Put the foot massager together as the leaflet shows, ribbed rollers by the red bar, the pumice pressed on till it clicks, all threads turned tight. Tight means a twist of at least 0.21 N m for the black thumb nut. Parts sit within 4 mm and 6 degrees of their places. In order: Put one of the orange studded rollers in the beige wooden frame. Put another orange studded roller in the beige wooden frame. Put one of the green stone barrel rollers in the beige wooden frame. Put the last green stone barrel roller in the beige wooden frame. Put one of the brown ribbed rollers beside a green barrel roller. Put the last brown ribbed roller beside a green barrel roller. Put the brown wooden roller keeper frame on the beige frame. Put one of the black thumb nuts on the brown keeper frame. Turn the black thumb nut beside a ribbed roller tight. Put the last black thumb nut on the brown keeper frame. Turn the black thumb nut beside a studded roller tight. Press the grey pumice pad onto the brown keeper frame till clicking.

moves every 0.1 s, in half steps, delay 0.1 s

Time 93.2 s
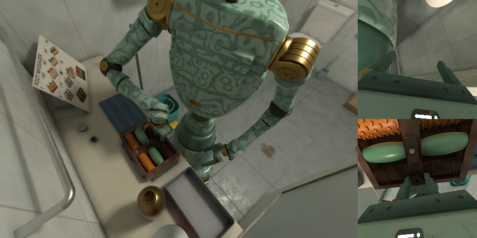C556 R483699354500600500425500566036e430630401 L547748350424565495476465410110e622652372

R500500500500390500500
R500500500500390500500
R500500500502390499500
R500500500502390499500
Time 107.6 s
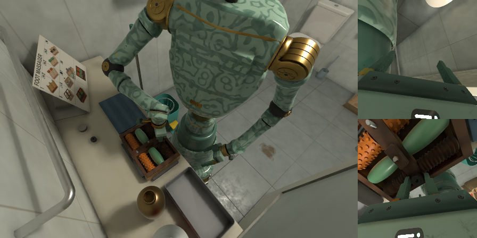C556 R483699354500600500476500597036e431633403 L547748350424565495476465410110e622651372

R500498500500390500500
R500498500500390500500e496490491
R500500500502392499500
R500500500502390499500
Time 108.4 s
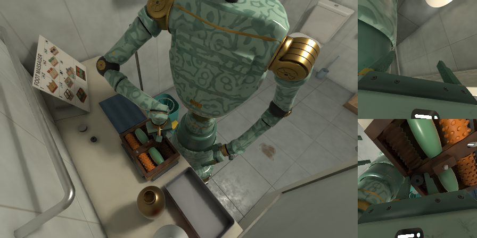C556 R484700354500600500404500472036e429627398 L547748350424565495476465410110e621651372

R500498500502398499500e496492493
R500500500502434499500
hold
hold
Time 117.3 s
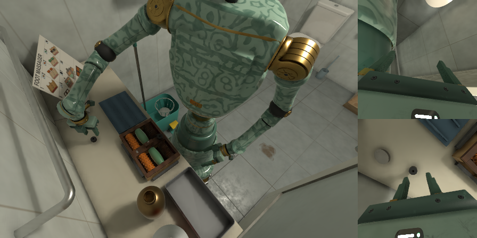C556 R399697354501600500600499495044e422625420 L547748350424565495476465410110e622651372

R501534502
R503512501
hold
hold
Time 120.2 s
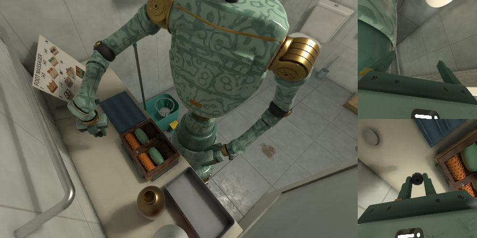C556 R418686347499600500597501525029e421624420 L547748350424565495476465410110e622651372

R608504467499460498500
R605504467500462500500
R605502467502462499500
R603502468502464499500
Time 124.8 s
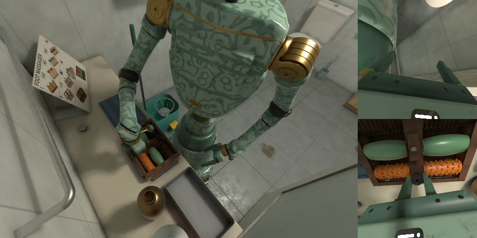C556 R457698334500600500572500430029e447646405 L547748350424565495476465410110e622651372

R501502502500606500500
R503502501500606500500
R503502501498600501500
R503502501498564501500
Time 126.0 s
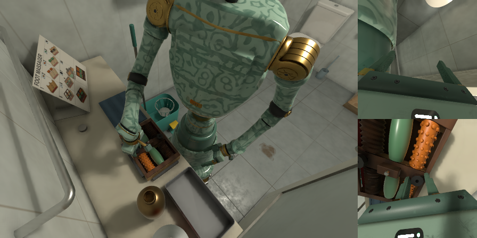C556 R457699334500600500467500406036e455650406 L547748350424565495476465410110e621651372

R500498500500456500500
R500500500500414500500
R500500500500394500500
R499500503500390500500
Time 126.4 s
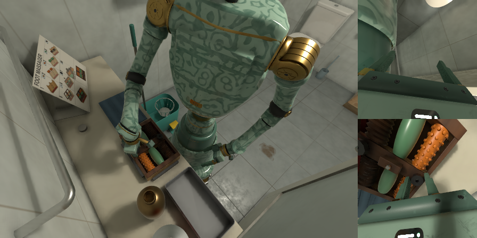C556 R457699334500600500497500400036e453649406 L547748350424565495476465410110e622651372

R501498502500392500500
R500498500500390500500
R500500500502390499500
R500500500502390499500
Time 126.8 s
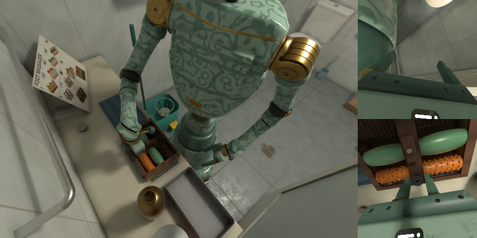C556 R457699334500600500563500422036e447646406 L547748350424565495476465410110e621651372

R500500500502390499500
R500498500500390500500
R501500502500390500500
R500498500500390500500
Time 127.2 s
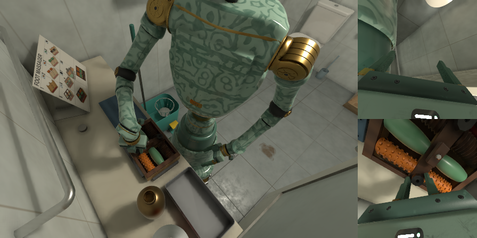C556 R457699334500600500600500491036e442642405 L547748350424565495476465410110e621651372

R500498500502392499500
R500498500502390499500e491492497
R500500500500390500500
R500500500500392500500
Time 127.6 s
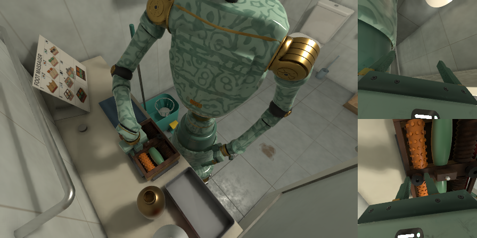C556 R457699334500600500568500574036e439640404 L547748350424565495476465410110e621651372

R498500501500390500500
R500500500500392500500
R500498500500390500500
R500498500500390500500
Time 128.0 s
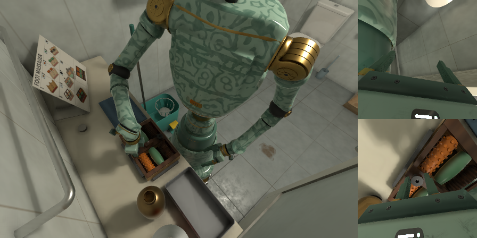C556 R457699334500600500494500600036e437638403 L547748350424565495476465410110e622651372

R501500502502390499500
R500500500502390499500e496496498
R500498500500390500500
R501498502500392500500
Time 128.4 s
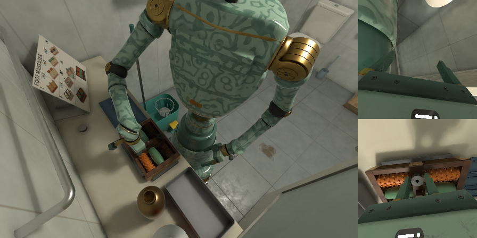C556 R457699334500600500423500564036e435636402 L547748350424565495476465410110e622651372

R500498500500390500500
R500500500502390499500
R500500500502390499500
R500498500499398498500
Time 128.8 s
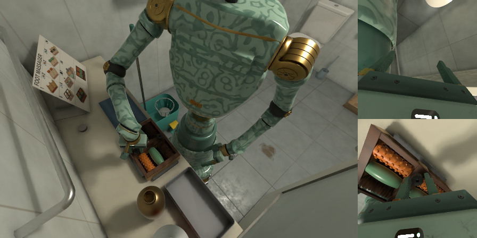C556 R457698334500600500400500499036e433634401 L547748350424565495476465410110e622651372

R500498500500436500500
R500500500500476500500
hold
R501500502500500500479
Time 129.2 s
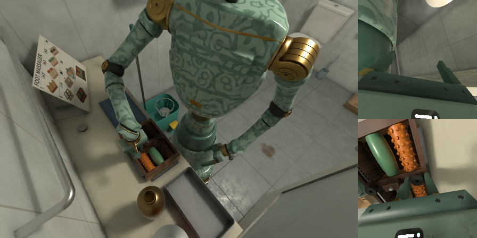C556 R457698334500600500418500443036e432632401 L547748350424565495476465410110e622651372

hold
hold
hold
R500500500500508500500
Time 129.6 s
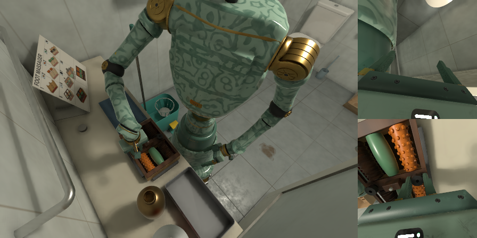C556 R458699334500600500418500443029e432632401 L547748350424565495476465410110e622651372

R500500500500546500500
R500500500500588500500
R500500500500608500500e509512506
R500500500500612500500
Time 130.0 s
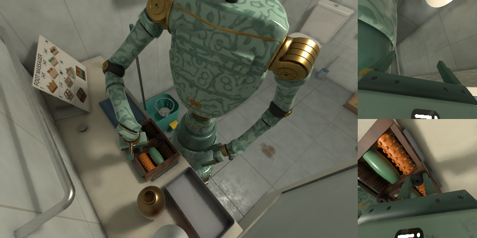C556 R457699334500600500404500473029e433633401 L547748350424565495476465410110e622651372

R500498500498612501500
R500498500498612501500
R500498500498612501500
R500498500498614501500
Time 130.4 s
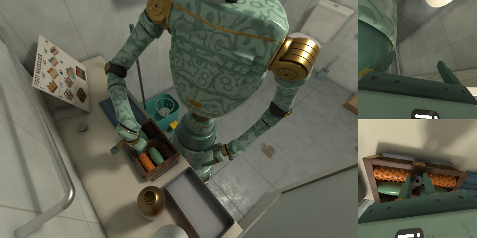C556 R457699334500600500421500561029e434635402 L547748350424565495476465410110e622652372

R500498500500612500500e513512506
R500498500500612500500
R500498500498612501500
R500498500498612501500
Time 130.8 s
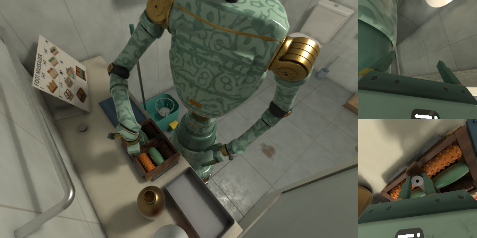C556 R457699334500600500491500600029e437637403 L547748350424565495476465410110e621651372

R502498499498612501500
R502498499498614501500
R502498499498612501500
R502498499498614501500
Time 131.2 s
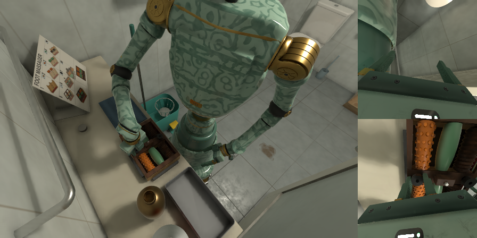C556 R457699334500600500559500581029e439639404 L547748350424565495476465410110e621651372

R502498499498612501500
R502498499498612501500e518516505
R501498497498612501500
R501496497498612501500
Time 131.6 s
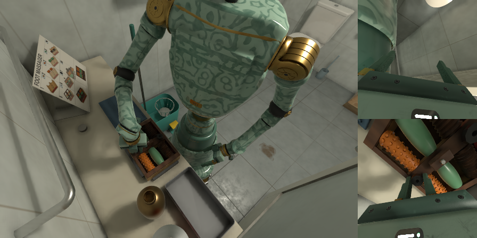C556 R457699334500600501600500501029e442642404 L547748350424565495476465410110e622651372

R501496497498612501500
R501496497498612501500
R501496497498610501500
R501496497499612503500
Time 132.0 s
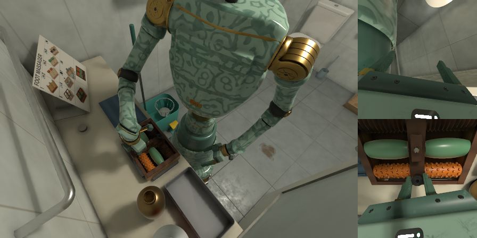C556 R457699334501600500568500427029e445645405 L547748350424565495476465410110e622651372

R501496497499612503500e530518502
R501496497498612501500
R501496497498612501500
R501496497498606501500
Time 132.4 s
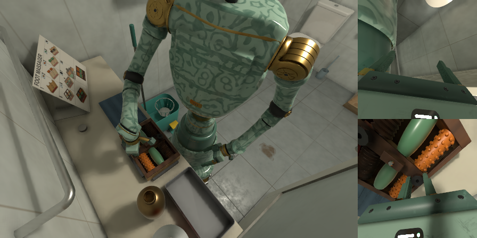C556 R457699334501600500504500400029e451648406 L547748350424565495476465410110e622651372

R501496497498566501500
R501496497498524501500
hold
hold
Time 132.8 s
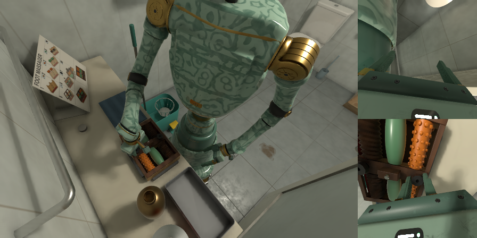C556 R457699334501600500454501411029e455651406 L547748350424565495476465410110e622651372

R499496498498498501510
R499496498498498501507
hold
hold
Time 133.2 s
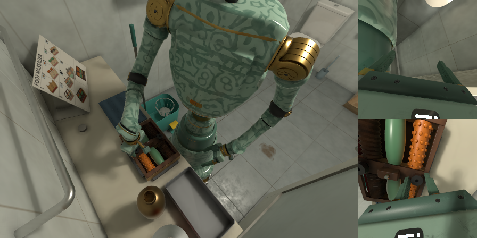C556 R457699334500600500455500411036e455650406 L547748350424565495476465410110e622651372

R501500502500492500500
R501500502500456500500
R500498500500416500500
R500498500500396500500
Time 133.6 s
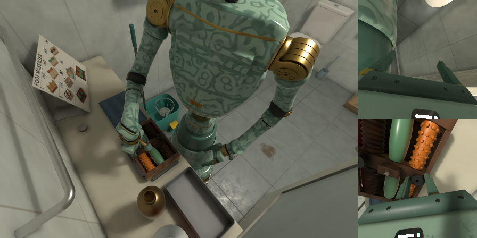C556 R457699334500600500475500403036e454650406 L547748350424565495476465410110e622651372

R500500500503390501500
R500500500502390499500
R500500500502390499500
R501500502500390500500
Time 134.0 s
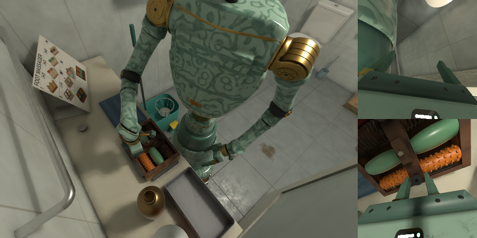C556 R457699334500600500552500415036e448647405 L547748350424565495476465410110e622651372

R498500501500390500500
R501500502502390499500
R500500500502390499500
R500500500502390499500
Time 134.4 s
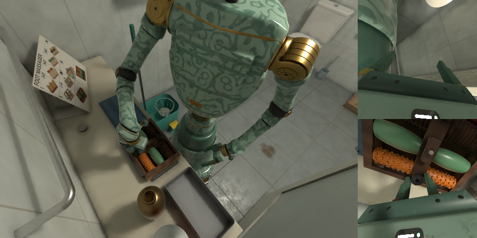C556 R457699334500600500598500479036e443643405 L547748350424565495476465410110e622651372

R500498500500390500500
R501500502500390500500
R500500500500390500500e492492498
R498500501502390499500
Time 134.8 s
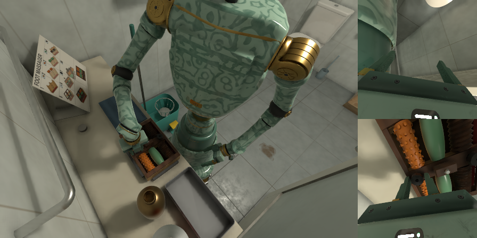C556 R458699334500600500583500556036e440641404 L547748350424565495476465410110e622651372

R500498500502392499500
R500498500500392500500
R500500500500390500500
R501500502500390500500
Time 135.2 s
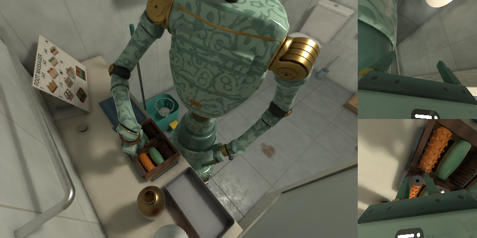C556 R457699334500600500516500599036e437638403 L547748350424565495476465410110e621651372

R500500500502392499500
R500500500502390499500
R498498501500390500500e494496499
R501498502499392498500
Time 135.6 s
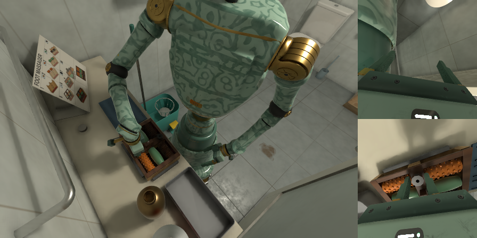C556 R457699334500600500448499586036e435636402 L547748350424565495476465410110e621651372

R501500502502390499500
R500500500500390500500
R499500498500390500500
R500500500500388500500
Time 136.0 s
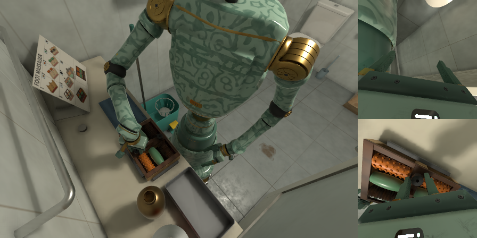C556 R457699334500600500403500523036e434634401 L547748350424565495476465410110e622651372

R500498500502398499500
R501498502502434499500
hold
R500500500
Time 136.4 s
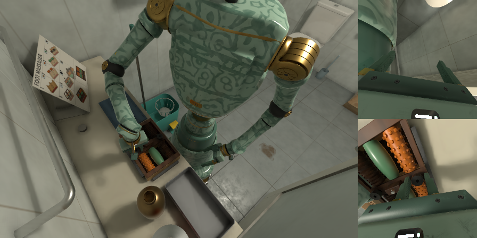C556 R458699334500600500411500455036e432633400 L547748350424565495476465410110e622651372

R500500500499500498479
hold
hold
hold
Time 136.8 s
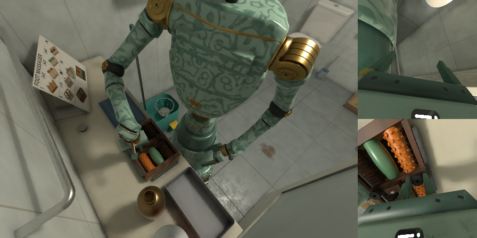C556 R457699334500600500411500454029e432633401 L547748350424565495476465410110e622651372

R500500500500508500500
R500500500500546500500
R500500500500586500500e509510506
R500500500498606501500
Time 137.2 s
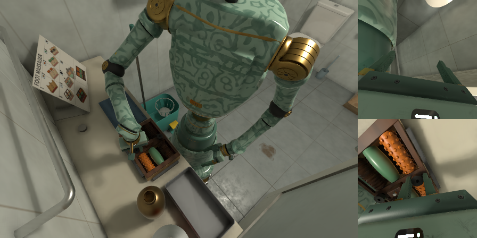C556 R457699334500600500403500476029e432633401 L547748350424565495476465410110e622651372

R500500500498608501500
R500498500500608500500
R500498500500608500500
R500498500501612502500
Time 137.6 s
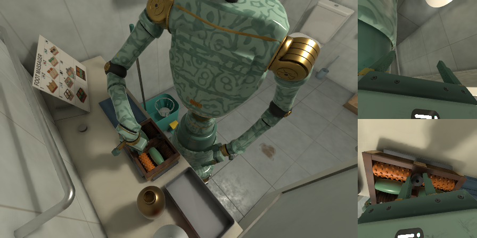C556 R457699334501600500415501552029e434635402 L547748350424565495476465410110e621651372

R500498500501610502500
R500498500498610501500e511514505
R500498500498610501500
R500498500500610500500
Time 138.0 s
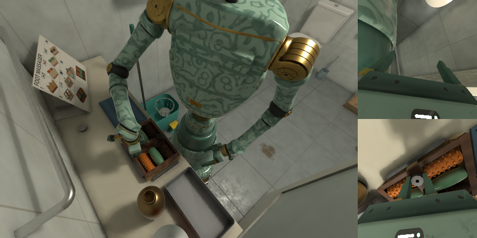C556 R457699334500600500479500598029e436637403 L547748350424565495476465410110e622651372

R500498500500610500500
R502498499499610503500
R502498499498610501500
R502498499500610500500
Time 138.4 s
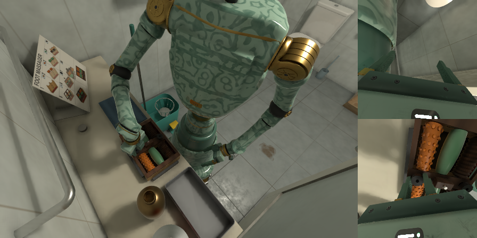C556 R457699334500600500556500583029e438639403 L547748350424565495476465410110e622652372

R502498499500610500500e518514505
R502498499498610501500
R502498499498610501500
R502498499498610501500
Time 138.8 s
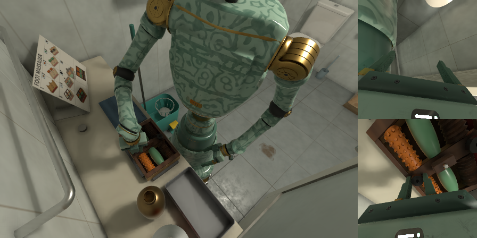C556 R457699334500600501596500526029e441642404 L547748350424565495476465410110e622651372

R501498497498610501500
R501496497498610501500
R501496497498608501500
R501496497498610501500
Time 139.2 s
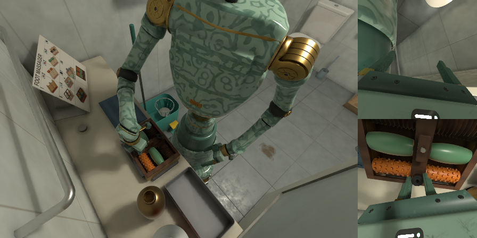C556 R457699334501600501586500449029e444644405 L547748350424565495476465410110e622651372

R501496497499610503500
R501496497499608503500e530518502
R501496497499610503500
R501496497498610501500
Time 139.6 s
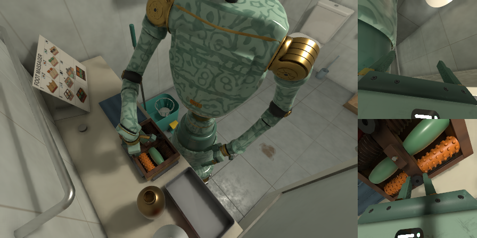C556 R457699334501600501513500401029e449647406 L547748350424565495476465410110e622651372

R501496497498604501500
R501496497498564501500
R501496497498524501500
R501496497498504501500
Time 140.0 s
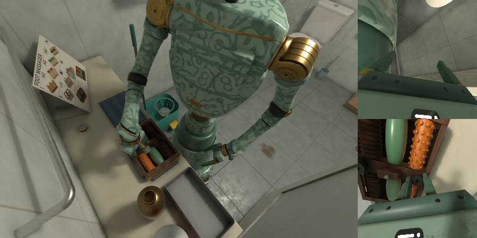C556 R457699334501600501455501411029e455650406 L547748350424565495476465410110e622651372

hold
hold
R501496497498498501510
R501496497498498501507
hold
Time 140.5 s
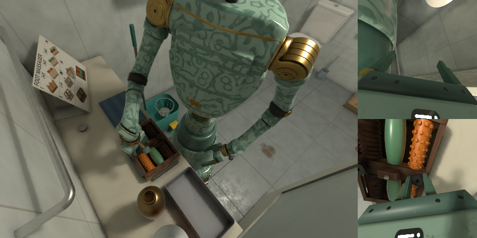C556 R457699334501600501454501411029e455651406 L547748350424565495476465410110e622651372

hold
R499500503500492500500
R499500503500456500500
R500498500500414500500
